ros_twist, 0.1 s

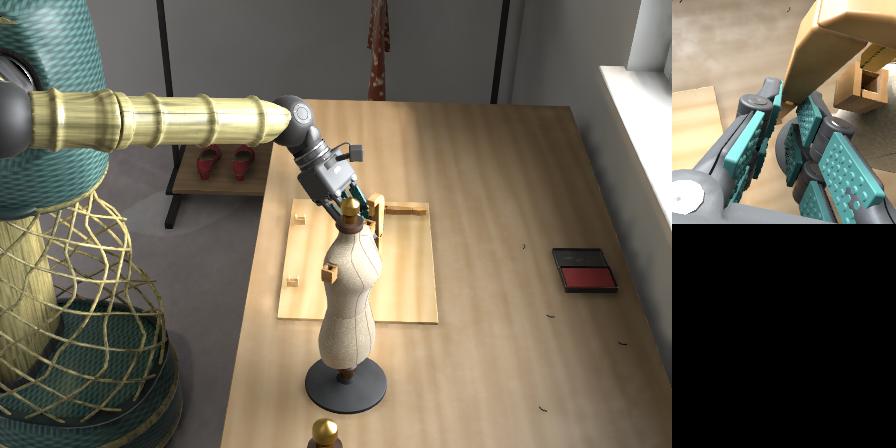R 844 -347 276, 62 -20 -76, -32 -95 -1, 15. Base. Camera 1039 -1628 1220, -15 80 -58, 98 20 1

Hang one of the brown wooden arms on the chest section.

twist: {linear: {x: -0.009, y: -0.019, z: -0.011}, angular: {x: 0.04, y: 0.00, z: 0.02}}
gripper: {position: 0.000}
cmd_vel: {linear: {x: 0.000, y: 0.000}, angular: {z: 0.00}}
